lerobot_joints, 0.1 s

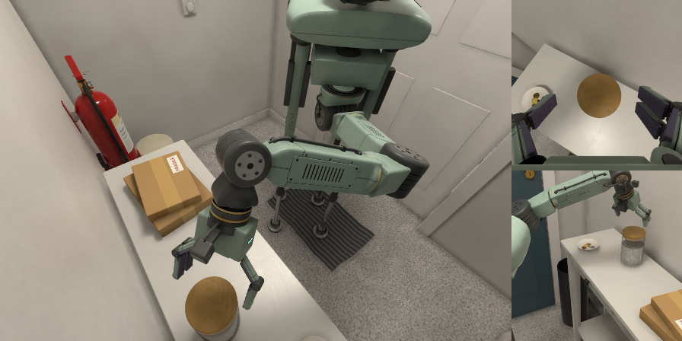R joints -19 104 70 83 -78 -91 132, 834 -254 219, 49 -14 -86, -28 -96 0, 120. Torso joints 577. Camera 963 -165 682, -67 -9 -74, -15 99 1
{"j1.pos": -18.9, "j2.pos": 104.0, "j3.pos": 69.8, "j4.pos": 83.5, "j5.pos": -78.4, "j6.pos": -91.5, "j7.pos": 131.8, "grip.pos": 100, "t1.pos": 576.7}

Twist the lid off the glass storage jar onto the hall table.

{"j1.pos": -18.9, "j2.pos": 102.8, "j3.pos": 70.6, "j4.pos": 84.5, "j5.pos": -77.3, "j6.pos": -90.7, "j7.pos": 131.0, "grip.pos": 100, "t1.pos": 576.6}
